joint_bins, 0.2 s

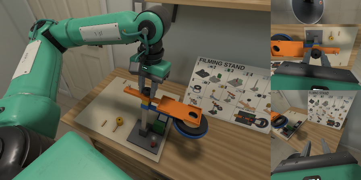R joints 58 98 -51 140 -81 40 -1, 441 -290 274, 55 56 -62, 71 -71 0, 36. L joints 104 51 -78 129 -69 102 -102, 408 193 301, -1 0 -100, 4 100 0, 33. Torso joints 603. Base. Head 34 42. Camera 122 46 600, 61 42 -68, 56 -83 0

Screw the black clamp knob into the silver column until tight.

128 128 128 128 128 128 128 84 123 127 134 128 127 131 88 45 128 128 128 128 128 128
